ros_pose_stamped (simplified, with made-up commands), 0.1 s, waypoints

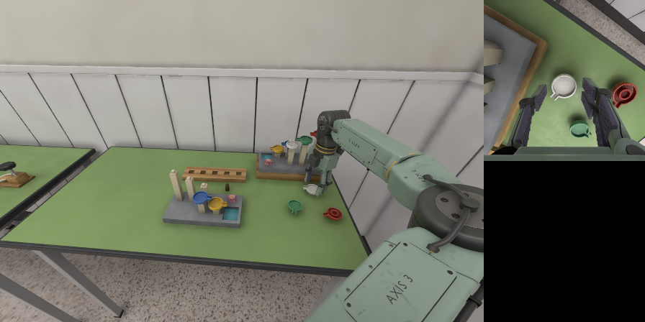R 731 -325 47, -1 0 -100, -94 -33 1, 62. Base. Camera 243 -8 530, 80 -8 -59, -10 -100 0
pose: {position: {x: 0.7305, y: -0.3250, z: 0.0465}, orientation: {x: 0.816, y: -0.579, z: -0.002, w: 0.002}}
gripper: {position: 0.0619}
base: {forward: 0.0000, left: 0.0000, turn_left: 0.000}

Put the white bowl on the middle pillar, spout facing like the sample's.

pose: {position: {x: 0.7305, y: -0.3250, z: 0.0385}, orientation: {x: 0.820, y: -0.572, z: -0.002, w: 0.001}}
base: {forward: 0.0003, left: -0.0002, turn_left: 0.000}
